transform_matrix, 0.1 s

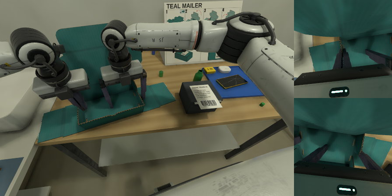R 484 -42 15, 1 0 -100, 7 -100 0, 128. L 492 131 30, 19 1 -98, 5 -100 0, 3. Base. Head -17 49. Camera 142 -23 404, 63 -19 -75, -29 -96 0
right matrix: 0.998 0.070 0.006 0.484 0.070 -0.998 0.001 -0.042 0.006 -0.001 -1.000 0.015; gripper: 0.128
left matrix: 0.981 0.046 0.187 0.492 0.045 -0.999 0.011 0.131 0.188 -0.002 -0.982 0.030; gripper: 0.003
base: 0.000 0.000 0.000
head: -0.299 0.851

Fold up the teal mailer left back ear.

right matrix: 0.998 0.057 -0.005 0.483 0.057 -0.998 0.003 -0.044 -0.005 -0.003 -1.000 0.002
left matrix: 0.984 0.036 0.176 0.492 0.035 -0.999 0.007 0.130 0.177 -0.001 -0.984 0.013; gripper: 0.004
